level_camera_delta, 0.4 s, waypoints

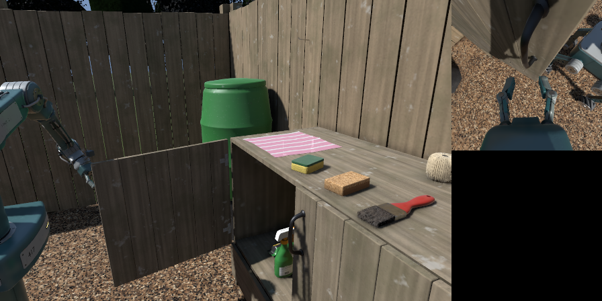R -553 465 1101, 65 69 -33, -45 0 -89, 40. Base. Camera 1205, -1 30 96, 100 4 0

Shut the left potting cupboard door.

R547505477500500499500 B500500500
